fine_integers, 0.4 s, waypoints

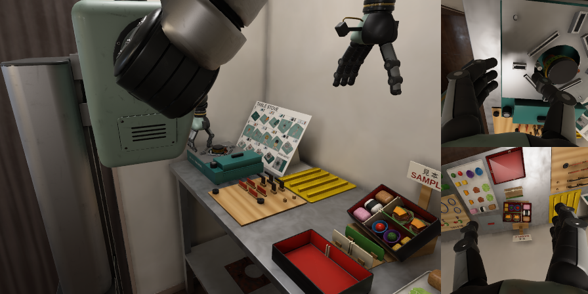R 550 -102 1334, 0 0 -100, 0 100 0, 126, tips 0 -75 145, 23 74 147, 0 74 147, -23 74 147. L 345 630 966, -1 1 -100, 99 15 -1, 60, tips 0 40 145, 23 -37 146, 0 -38 147, -23 -38 146. Base. Camera 8 -621 1432, 31 89 -34, 94 -34 -3
54973,-10202,133360,6,-31391,44,12610,0,-7532,14508,2303,7367,14672,0,7367,14672,-2303,7367,14672,34454,63014,96626,-20394,-23655,-44,5967,0,3985,14497,2303,-3677,14628,0,-3752,14655,-2303,-3755,14648,0,0,0

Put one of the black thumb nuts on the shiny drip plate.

54999,-10275,133331,5,-31405,26,12610,0,-7528,14510,2303,7360,14675,0,7360,14675,-2303,7360,14675,34449,62221,97617,-20400,-23704,-107,5888,0,3975,14523,2303,-3736,14631,0,-3720,14668,-2303,-3728,14644,0,34,5
